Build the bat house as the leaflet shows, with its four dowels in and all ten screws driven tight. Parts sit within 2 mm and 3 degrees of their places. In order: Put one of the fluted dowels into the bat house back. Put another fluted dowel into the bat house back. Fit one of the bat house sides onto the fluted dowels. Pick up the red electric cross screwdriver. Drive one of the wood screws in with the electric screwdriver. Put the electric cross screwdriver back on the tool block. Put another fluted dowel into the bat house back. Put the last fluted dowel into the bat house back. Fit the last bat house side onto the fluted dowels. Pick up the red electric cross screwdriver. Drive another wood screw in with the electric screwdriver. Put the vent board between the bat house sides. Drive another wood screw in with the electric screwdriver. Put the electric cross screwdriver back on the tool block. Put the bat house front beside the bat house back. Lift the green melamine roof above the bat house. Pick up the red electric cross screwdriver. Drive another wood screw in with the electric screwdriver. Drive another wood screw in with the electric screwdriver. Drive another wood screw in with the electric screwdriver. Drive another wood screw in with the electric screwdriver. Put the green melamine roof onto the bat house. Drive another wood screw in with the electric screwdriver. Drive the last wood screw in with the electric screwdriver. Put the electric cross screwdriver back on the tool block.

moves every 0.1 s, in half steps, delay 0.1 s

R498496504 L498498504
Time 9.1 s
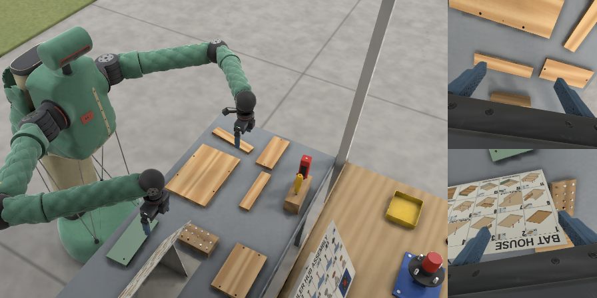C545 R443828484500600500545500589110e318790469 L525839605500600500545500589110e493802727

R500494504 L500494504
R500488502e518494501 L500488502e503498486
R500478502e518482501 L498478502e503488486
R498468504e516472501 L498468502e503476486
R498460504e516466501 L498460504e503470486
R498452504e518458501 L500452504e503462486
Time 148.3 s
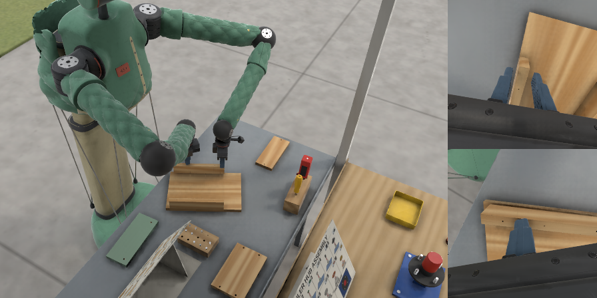C545 R462881606499600500594501533000e445759501 L502880605500600500498500400031e547774711

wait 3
R498498498 L496498498
hold
hold
L498498500
hold
L498498500500500500468
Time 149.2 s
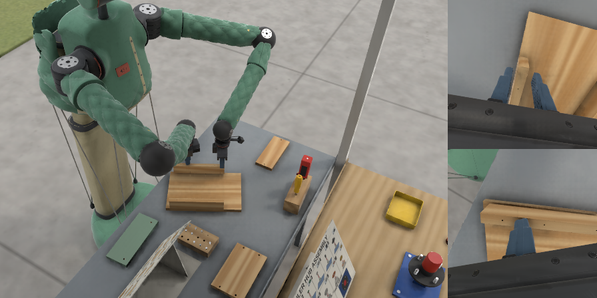C545 R462880606499600500595501532000e445759501 L502880605500600500498500400031e547774711

R496504500
R496510500
R496512500
R498512500 L498500500
R498512500 L498506500
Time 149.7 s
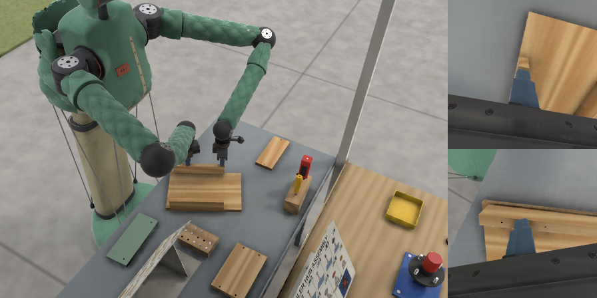C545 R462882606499600500595501532000e445761501 L502881605500600500498500400000e547774711

R498518500 L496512500
R498524500 L498514500
R498526500 L500514500
R498526500 L500514500
R498528500 L500518500
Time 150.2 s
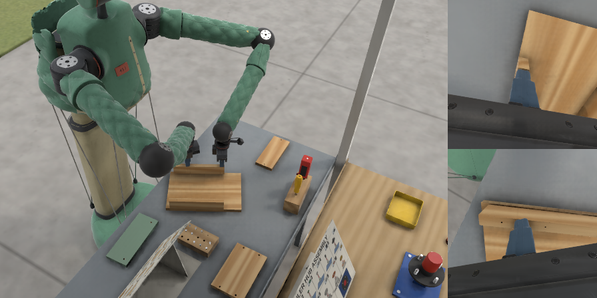C545 R461883606500600500595500532000e445762501 L502883605500600500498500400000e546776710

R498526500 L500520500
R498526500 L500522500
R498526500 L500524500
R496528500 L500526500
L500528500
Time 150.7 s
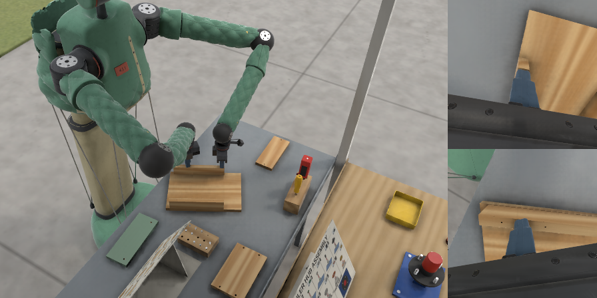C545 R462885606500600500595500532000e445763501 L502885605500600500498500400000e546777710

R496528500 L500528500
R496528500 L500528500
R496528500 L500530500
hold
R496530500 L500532500
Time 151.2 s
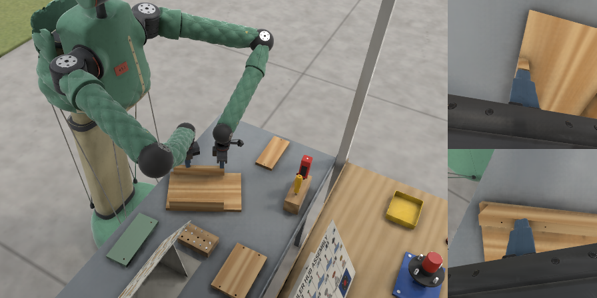C545 R462885606500600500595500532000e445763501 L502885605500600500498500400000e546778710

hold
hold
R500500498500500500500
hold
hold
hold
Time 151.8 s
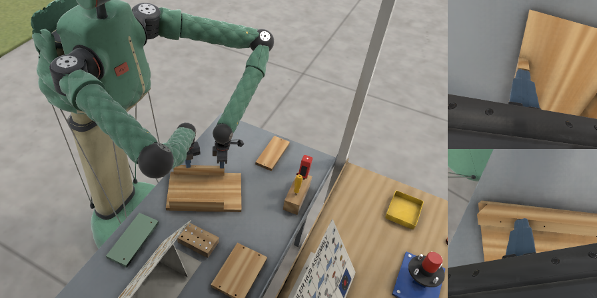C545 R462885605500600500595500532000e444764501 L502885605500600500498500400000e546778710

hold
R498498500
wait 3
R498498500500500500540 L498518500
R498498500500500500540 L500500500
R496496500500500500540e483518485 L500470502
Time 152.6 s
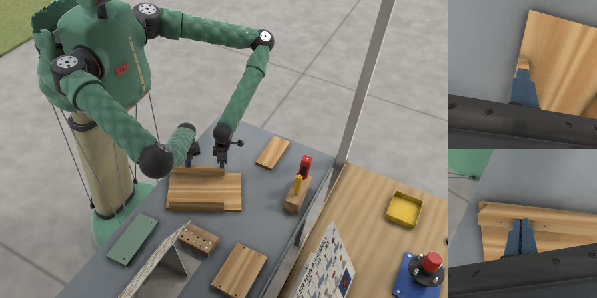C545 R462885605500600500595500532012e444764501 L502885605500600500498500400000e546778710

R496488502500500500540e469536478 L504438508
R496458502500504500524 L518434537
R508428498500510500500 L538454568
R550424493500528500500 L557478595
R593440487500546500500e498468496 L568490606500498500500e485476613
